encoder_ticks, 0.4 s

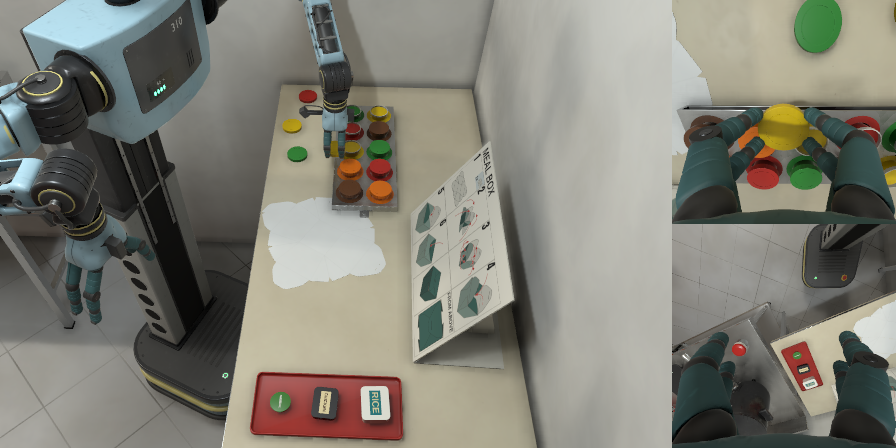R joints 85 114 -72 139 101 -97 -64, 269 -393 373, 0 0 -100, 0 100 0, 112, tips 19 -66 131, 19 66 131, -19 66 131, -19 -66 131. L joints 44 80 -89 118 58 -55 -19, 306 337 77, 0 0 -100, -39 92 0, 41, tips 19 28 131, 19 -29 131, -19 -30 131, -19 29 131. Torso joints 897. Base. Camera 814 -712 1134, -28 58 -76, 90 44 0
3015,3345,1224,3626,3198,944,1316,112,19,-66,131,19,66,131,-19,66,131,-19,-66,131,2550,2959,1030,3386,2711,1417,1828,41,19,28,131,19,-29,131,-19,-30,131,-19,29,131,897,0,0,2048

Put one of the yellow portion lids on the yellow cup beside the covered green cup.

3015,3345,1224,3626,3198,944,1316,112,19,-66,131,19,66,131,-19,66,131,-19,-66,131,2565,2966,1055,3266,2819,1444,1672,27,19,24,130,19,-23,130,-19,-23,130,-19,23,129,897,0,0,2048
